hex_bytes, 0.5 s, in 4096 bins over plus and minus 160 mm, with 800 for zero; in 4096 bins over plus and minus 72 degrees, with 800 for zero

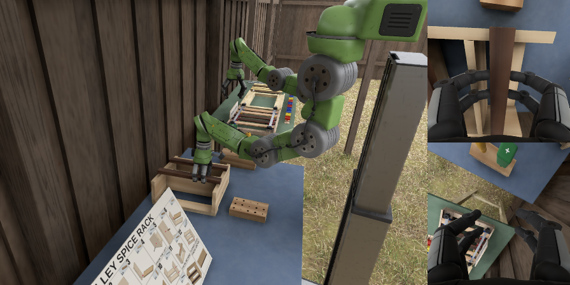R 117 445 1519, -4 100 4, -98 -4 -20, 60, tips 19 -38 146, 18 38 147, -18 38 146, -18 -38 147. L -31 673 1031, -3 100 -6, -24 -7 -97, 25, tips 18 22 129, 18 -19 129, -18 -19 130, -18 21 130. Base. Camera 790, 1 43 90, 100 -3 0

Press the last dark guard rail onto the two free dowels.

8008008008008008008648008008008008008008008008008008008007FC80F809800800800BDC80087C81B7F37438387F37368457F38D6845800800800
